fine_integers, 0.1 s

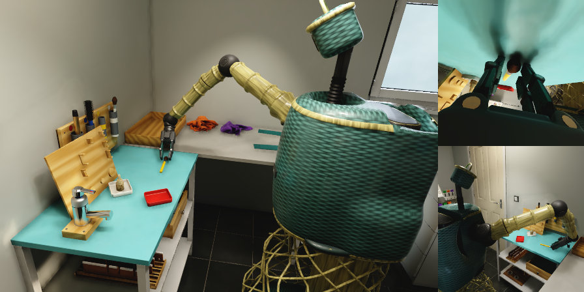R 728 -480 31, -4 71 -70, -100 -6 0, 35. Base. Camera 380 900 731, 3 -91 -40, -100 -7 7
72814,-48025,3057,-18191,17029,7571,3465,0,0,0

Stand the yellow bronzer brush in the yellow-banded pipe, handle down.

72737,-48054,2900,-18192,17020,7540,3470,-5,0,-5
